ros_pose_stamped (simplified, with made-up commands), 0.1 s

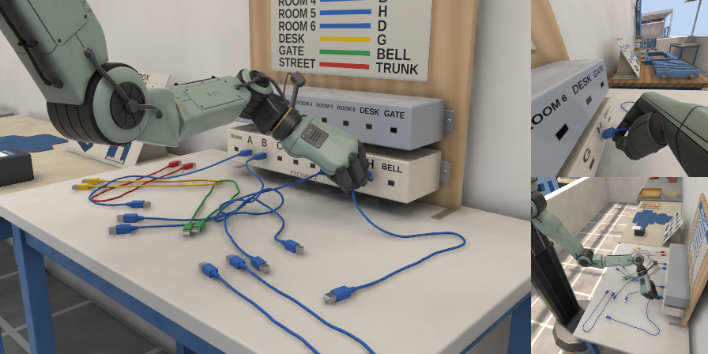R 748 128 73, 64 9 -77, 11 -99 -2, 0, tips 13 54 146, 23 60 149, 8 54 76, -14 52 68. Base. Camera 50 -609 366, 53 80 -27, 83 -56 -2
pose: {position: {x: 0.7479, y: 0.1276, z: 0.0729}, orientation: {x: -0.939, y: -0.050, z: -0.340, w: 0.028}}
gripper: {position: 0.0000}
thumb: {thumb_x: 0.0130, thumb_y: 0.0544, thumb_z: 0.1457}
index: {index_x: 0.0234, index_y: 0.0601, index_z: 0.1493}
middle: {middle_x: 0.0081, middle_y: 0.0537, middle_z: 0.0760}
ring: {ring_x: -0.0137, ring_y: 0.0521, ring_z: 0.0678}
base: {forward: 0.0000, left: 0.0000, turn_left: 0.000}

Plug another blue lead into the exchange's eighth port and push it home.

pose: {position: {x: 0.7483, y: 0.1275, z: 0.0726}, orientation: {x: -0.939, y: -0.050, z: -0.340, w: 0.028}}
thumb: {thumb_x: 0.0247, thumb_y: 0.0858, thumb_z: 0.1294}
index: {index_x: 0.0301, index_y: 0.0255, index_z: 0.1288}
middle: {middle_x: 0.0081, middle_y: 0.0529, middle_z: 0.0764}
ring: {ring_x: -0.0137, ring_y: 0.0515, ring_z: 0.0677}
